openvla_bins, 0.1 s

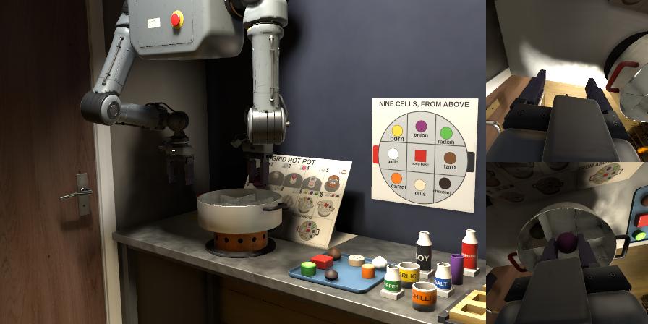R 51 59 1782, 3 99 14, 74 8 -67, 41. L -220 64 1912, 3 99 15, 74 8 -66, 80. Base. Camera 540, -3 -99 -15

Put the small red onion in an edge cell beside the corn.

127 128 130 128 128 128 98 128 128 128 128 128 128 216 128 128 128
